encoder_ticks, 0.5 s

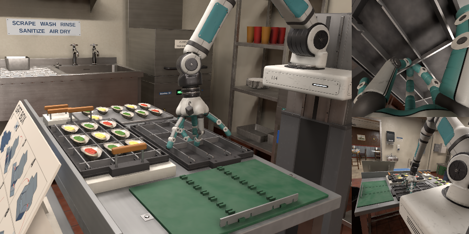R joints 13 40 110 16 34 72, 533 -67 13, -2 16 -99, -14 -98 -16, 4, tips 0 -10 147, 111 -36 129, 7 7 144, -6 7 144, -111 -36 130. Torso joints 769. Base. Camera 1217 712 377, -59 -76 -26, -80 60 3
2193,2501,3305,2229,2435,2866,4,0,-10,147,111,-36,129,7,7,144,-6,7,144,-111,-36,130,769,0,0,2048

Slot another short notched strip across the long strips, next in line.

2191,2504,3305,2226,2432,2870,34,0,-16,148,112,-37,129,15,26,151,-16,26,151,-112,-36,129,769,0,0,2048
